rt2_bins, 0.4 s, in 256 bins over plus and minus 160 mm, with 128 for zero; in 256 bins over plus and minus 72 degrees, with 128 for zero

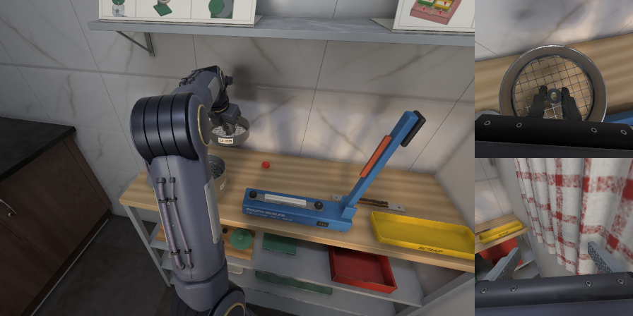R 234 -432 1105, 96 8 -28, 9 -100 -1, 110. L 404 599 1057, 39 17 -90, 39 -92 0, 23. Base. Head 52 40. Camera 24 68 1467, 47 60 -64, 79 -62 0

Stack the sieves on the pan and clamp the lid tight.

0 128 128 128 128 128 128 0 74 111 155 128 128 137 255 128 128 128 128 128
